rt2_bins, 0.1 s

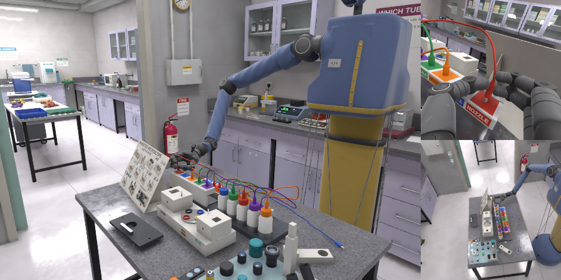R 734 -600 146, 96 29 -5, 29 -92 26, 6, tips 0 -14 157, 15 17 159, -15 13 160. Base. Camera 1669 499 690, -71 -65 -27, -68 74 -1

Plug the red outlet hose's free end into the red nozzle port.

0 128 128 128 128 128 128 255 128 128 128 128 128 128 128 128 128 128 128 128
